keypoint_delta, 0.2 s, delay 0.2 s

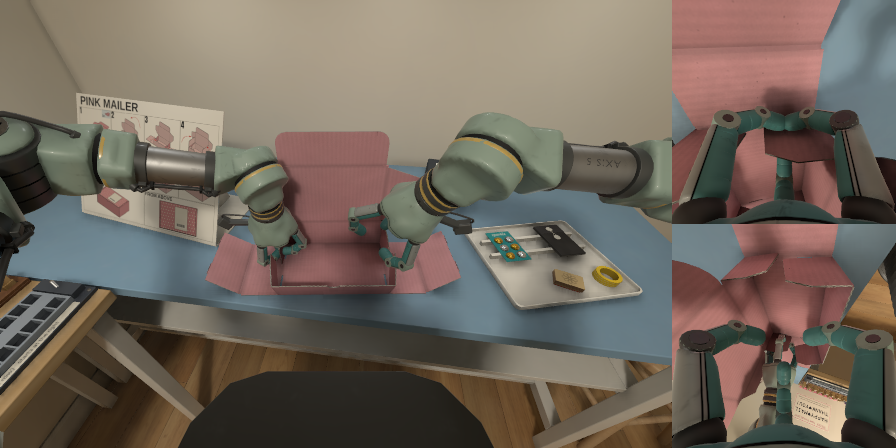R 69 348 355, -39 85 35, -57 8 -82, 45, tips 0 -31 133, 27 15 132, -26 15 132. L -122 461 422, 0 98 21, -49 -19 85, 0, tips 0 8 131, 6 -2 131, -9 -4 133. Base. Head 0 41. Camera 477, 0 66 75, 100 0 0

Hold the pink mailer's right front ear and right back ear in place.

R527521494470484509485494492t500500499i500500500m500500500 L500503500501500499501500499t500492495i491504493m513508490 B500500500
